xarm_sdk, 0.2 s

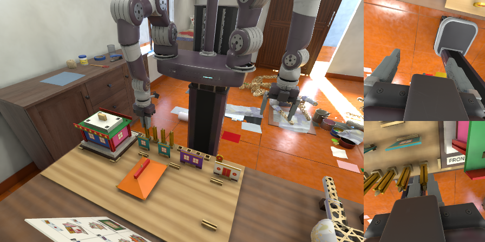R 296 -184 837, 1 0 -100, 0 -100 0, 15. L 165 375 983, 1 1 -100, 0 -100 -1, 94. Base. Camera 893 280 1384, -75 -33 -58, -41 91 1
right.set_servo_cartesian([295.6, -184.0, 837.2, 179.8, -0.3, 0.0])
right.set_gripper_position(138)
left.set_servo_cartesian([165.3, 374.9, 982.9, -179.6, -0.4, -0.1])
left.set_gripper_position(850)
base.move(0.0, 0.0, 0.0)

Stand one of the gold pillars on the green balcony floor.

right.set_servo_cartesian([295.5, -183.5, 880.6, 179.8, -0.3, 0.0])
right.set_gripper_position(0)
left.set_servo_cartesian([165.2, 375.0, 983.0, -179.6, -0.4, -0.1])
